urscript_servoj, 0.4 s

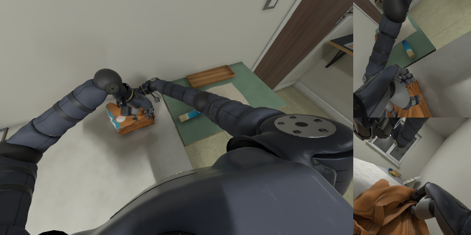R joints 51 9 -59 44 -48 61 81, 579 81 92, -2 68 -73, -3 73 68, 0, tips 16 45 121, 21 58 125, 4 56 124, -13 52 122, -27 54 109. L joints 64 22 -70 108 72 -87 -7, 420 2 174, -2 31 -95, -7 95 31, 37, tips 15 -21 124, 21 -73 125, 4 -73 126, -13 -73 122, -28 -75 110. Torso joints 744. Base. Head -25 60. Camera 111 -28 639, 45 -21 -87, -42 -91 0
servoj([0.8920, 0.1573, -1.0225, 0.7701, -0.8295, 1.0726, 1.4098]) # right
rq_move(255) # right
set_thumb([0.016, 0.045, 0.121]) # right
set_index([0.021, 0.058, 0.125]) # right
set_middle([0.004, 0.056, 0.124]) # right
set_ring([-0.013, 0.052, 0.122]) # right
set_little([-0.027, 0.054, 0.109]) # right
servoj([1.1201, 0.3866, -1.2205, 1.8821, 1.2552, -1.5181, -0.1196]) # left
rq_move(157) # left
set_thumb([0.015, -0.021, 0.124]) # left
set_index([0.021, -0.073, 0.125]) # left
set_middle([0.004, -0.073, 0.126]) # left
set_ring([-0.013, -0.073, 0.122]) # left
set_little([-0.028, -0.075, 0.110]) # left
set_torso([0.744])
set_base([0.000, 0.000, 0.0000])
set_head([-0.4366, 1.0487])

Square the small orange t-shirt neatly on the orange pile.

servoj([0.9034, 0.1886, -1.0192, 0.7951, -0.8244, 1.0862, 1.4298]) # right
set_thumb([0.018, 0.056, 0.116]) # right
set_index([0.020, 0.045, 0.120]) # right
set_middle([0.004, 0.052, 0.123]) # right
set_ring([-0.013, 0.051, 0.122]) # right
rq_move(156) # left
set_thumb([0.015, -0.020, 0.124]) # left
set_index([0.021, -0.072, 0.125]) # left
set_middle([0.004, -0.072, 0.125]) # left
set_ring([-0.013, -0.072, 0.122]) # left
set_little([-0.028, -0.074, 0.110]) # left
set_base([0.000, 0.000, 0.0004])
